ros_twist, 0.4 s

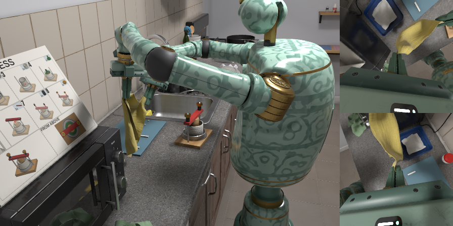R 494 -63 251, 28 52 -80, 94 -34 11, 2. L 522 82 333, 11 6 -99, -85 -51 -12, 2. Base. Camera 128 1126 726, 20 -90 -39, -98 -21 -4

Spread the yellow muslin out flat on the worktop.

right_twist: {linear: {x: -0.007, y: -0.045, z: 0.020}, angular: {x: -0.46, y: 0.04, z: -0.09}}
right_gripper: {position: 0.000}
left_twist: {linear: {x: 0.022, y: -0.014, z: -0.055}, angular: {x: 0.05, y: -0.11, z: -0.59}}
left_gripper: {position: 0.000}
cmd_vel: {linear: {x: 0.000, y: 0.000}, angular: {z: 0.000}}
